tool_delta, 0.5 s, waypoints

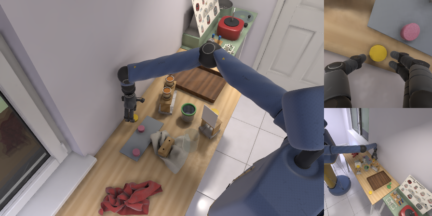R -189 1244 920, 0 100 -1, -19 -1 -98, 63, tips 0 -43 176, 15 42 178, -15 42 178. Base. Camera 1294, 0 79 61, 100 0 0

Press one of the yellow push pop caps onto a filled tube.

R500500508500500500501t500500500i500500500m500500500 B500501500
